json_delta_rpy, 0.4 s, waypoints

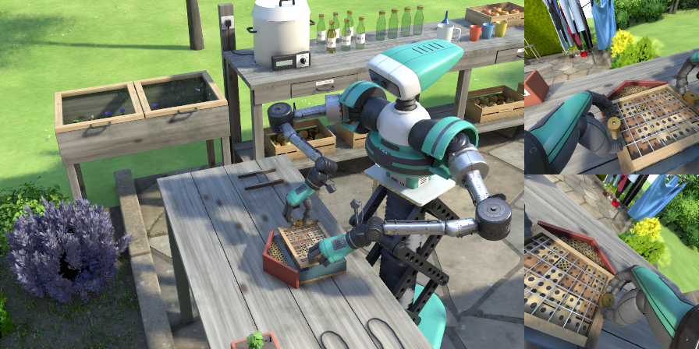R 427 -89 101, 0 -1 -100, 94 -34 1, 27, tips 15 24 125, 24 66 125, 6 67 126, -10 43 56, -22 42 51. L 481 106 97, -7 -50 -86, -95 29 -9, 52, tips 16 -14 124, 24 -80 126, 7 -80 125, -10 -40 66, -21 -39 59. Base. Camera 1414 1174 1263, -48 -71 -52, -82 57 -4

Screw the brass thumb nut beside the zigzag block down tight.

{"right": {"position": {"x": 0.1, "y": -0.7, "z": -1.6}, "rotation": {"roll": 0.5, "pitch": 0.6, "yaw": 49.7}, "grip": 0.35, "thumb": {"thumb_x": 0.1, "thumb_y": -2.1, "thumb_z": 0.0}, "index": {"index_x": 0.0, "index_y": 4.4, "index_z": 0.0}, "middle": {"middle_x": 0.0, "middle_y": 4.1, "middle_z": 0.0}, "ring": {"ring_x": 0.1, "ring_y": -2.4, "ring_z": 7.9}, "little": {"little_x": 0.8, "little_y": -3.1, "little_z": 6.0}}, "left": {"position": {"x": -0.2, "y": 0.2, "z": -7.6}, "rotation": {"roll": 0.1, "pitch": 0.1, "yaw": 0.5}, "grip": 0.56, "thumb": {"thumb_x": -8.1, "thumb_y": 2.3, "thumb_z": -0.2}, "index": {"index_x": 0.0, "index_y": -0.2, "index_z": 0.0}, "middle": {"middle_x": 0.0, "middle_y": -0.1, "middle_z": 0.0}, "ring": {"ring_x": 0.0, "ring_y": 0.1, "ring_z": -0.1}, "little": {"little_x": -0.5, "little_y": 0.0, "little_z": -0.6}}, "base": {"forward": 0.0, "left": 0.3, "turn_left": 0.0}}
